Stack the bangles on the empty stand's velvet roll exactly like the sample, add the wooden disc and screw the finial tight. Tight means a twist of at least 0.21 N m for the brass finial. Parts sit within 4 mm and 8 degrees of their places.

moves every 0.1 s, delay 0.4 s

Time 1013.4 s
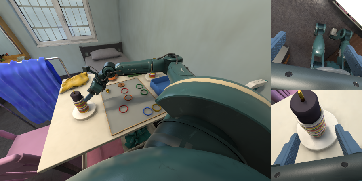C541 R432592344430570490486500599067e546548353 L402539238499600500565501576110e409487163 E450541

R538516536500509500500
R538517536500508500500
R538517536500508500500
R538516535500507500500
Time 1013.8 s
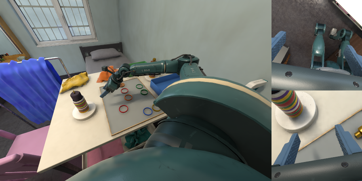C541 R448598359429571498498500600067e561547348 L402539238499600500565501576110e409487163 E450541

R537515534500506499500
R531513529500505499500
R523510522500504500500
R512505512
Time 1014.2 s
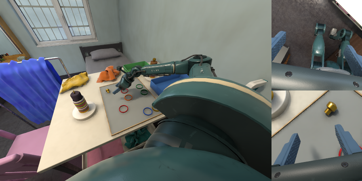C541 R464605374429570507510500599067e571546344 L402539238499600500565501576110e409487163 E450541

R504502504
hold
hold
hold
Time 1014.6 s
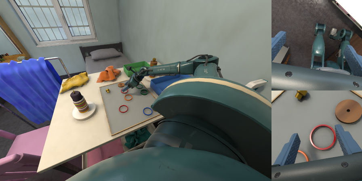C541 R477610387430571512517500598067e575545341 L402539238499600500565501576110e409487163 E450541

hold
R493508501
R488516501
R490519501
R495516501
